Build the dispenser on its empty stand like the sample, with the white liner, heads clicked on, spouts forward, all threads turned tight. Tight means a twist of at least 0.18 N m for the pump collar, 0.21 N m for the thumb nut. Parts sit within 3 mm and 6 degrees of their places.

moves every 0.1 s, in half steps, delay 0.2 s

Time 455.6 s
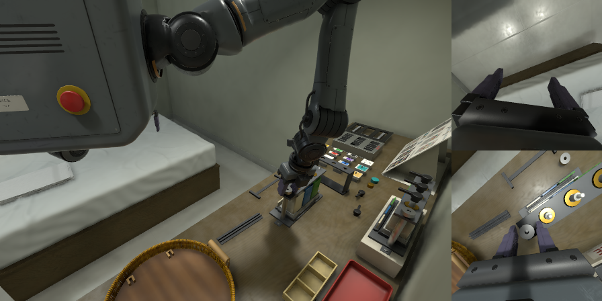C530 R549617391493596525596500527039e559477395 L405603482500600500401500486094e372577403

R503500497477500494500
R501500496477500494500
R501500498477492494500
R500500500485456495500
R500498500495418496500
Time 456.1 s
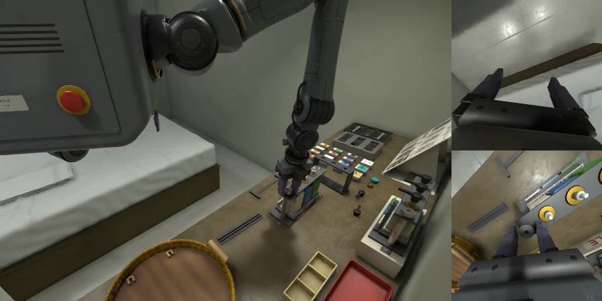C530 R549617391499600502595500530039e556472399 L405603482500600500401500486094e372577403

R501500498500402500500
R500500500500406500500
R500500500500442500500
R500500500500480500500
hold
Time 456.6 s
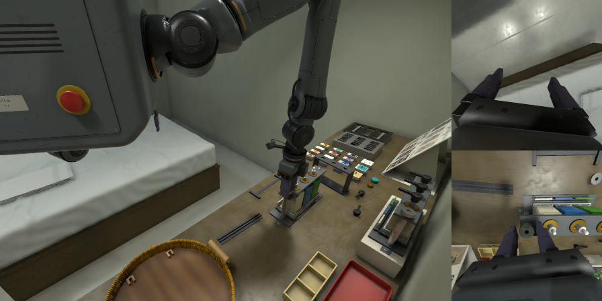C530 R549617391500600500552500586039e555472403 L405603482500600500401500486094e372577403

R500500500500500500461
hold
hold
hold
hold
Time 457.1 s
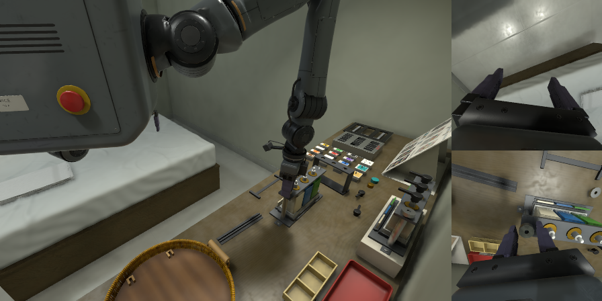C530 R549617391500600500548500588030e555472403 L405603482500600500401500486094e372577403

hold
R500500500500508500500
R500500500500544500500
R500500500500582500500e503500492
R500500500500598500500
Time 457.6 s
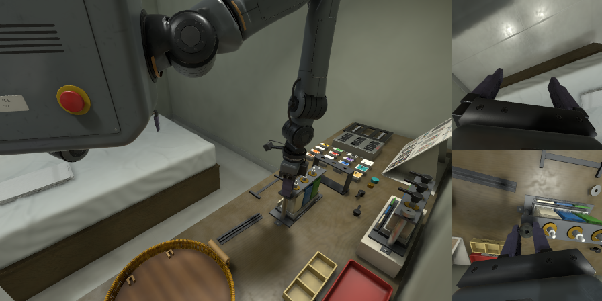C530 R549617391500600500567500574027e555472402 L405603482500600500401500486094e372577403

R500500500500600500500
R500500500500600500500
R500500500500602500500
R500500500500602500500
R500500500500602500500
